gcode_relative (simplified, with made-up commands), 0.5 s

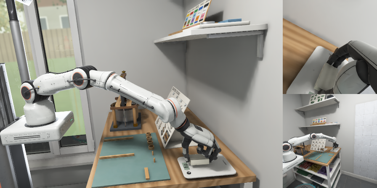R 845 -292 56, -1 17 -99, 100 -1 -1, 74, tips 21 18 177, 33 113 178, 9 113 177, -15 60 80, -31 60 72. Base. Camera 589 -1141 554, 3 98 -21, 100 -5 -8

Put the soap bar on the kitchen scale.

G91 G1 X-0.5 Y-0.6 Z-7.0 A0.0 B0.0 C0.0 S59.1
